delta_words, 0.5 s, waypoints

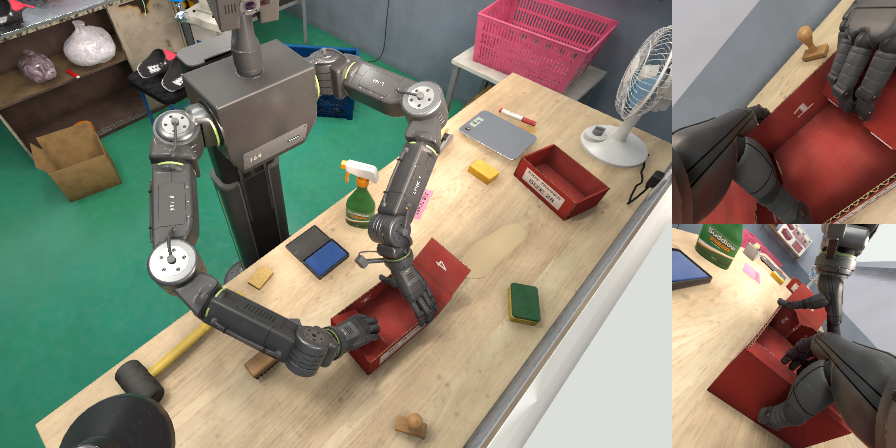R 49 872 358, 18 98 13, 77 -22 59, 59, tips 13 5 104, 17 76 105, 3 76 105, -11 75 102, -23 75 92. L 157 856 435, -4 100 5, -61 -7 79, 81, tips 13 32 88, 18 -110 89, 3 -111 91, -10 -111 88, -26 -106 69. Base. Camera 919, 0 79 61, 100 0 0

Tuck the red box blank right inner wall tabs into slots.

R left 16 down 10 near 16 tipnear 11 cw 2 tipright 7 close 19t500512500i500492500m500494500r500491500l500493500 L right 1 down 6 tipnear 1 tipright 1t500493506i500507505m500500500r500500500l500500500 B500500500
